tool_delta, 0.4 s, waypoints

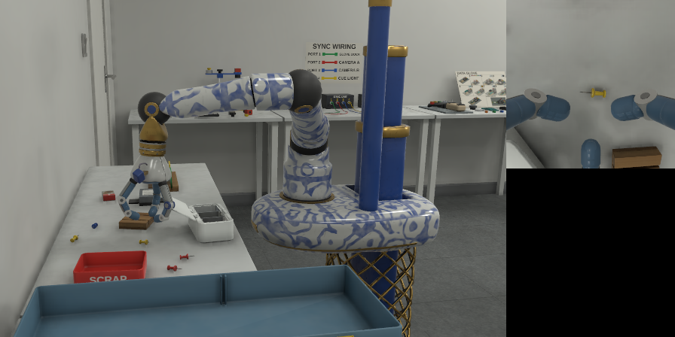R -235 390 1174, -8 99 -7, -80 -2 60, 40, tips 0 -28 133, 25 14 133, -24 14 133. Base. Camera 451, 0 22 97, 100 -1 0

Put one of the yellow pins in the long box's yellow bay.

R504511527500494532484t500507500i493496499m507495499 B500500500
